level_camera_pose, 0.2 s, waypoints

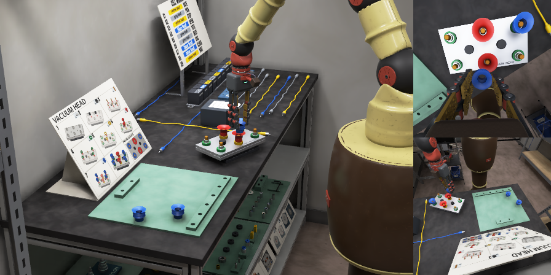R 112 860 2131, -1 100 -1, 80 1 60, 38. Camera 1006, 0 40 92, 100 1 0
R528715783499600499580501560038

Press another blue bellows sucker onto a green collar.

R536715794500600500580500560029
